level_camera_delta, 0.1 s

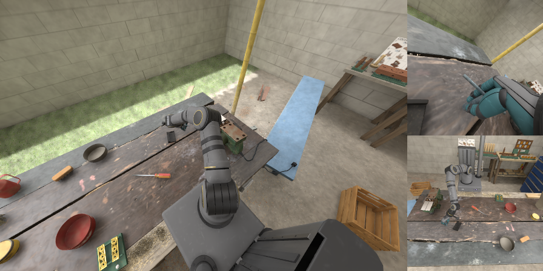R -140 724 642, 2 100 5, 44 -5 90, 3, tips 13 31 104, 20 46 106, 5 47 105. Base. Head -38 52. Camera 1560, 0 78 62, 100 0 0

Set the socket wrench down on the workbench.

R500503501501507503497t502510497i499495499m500495498 B500500500 E500500
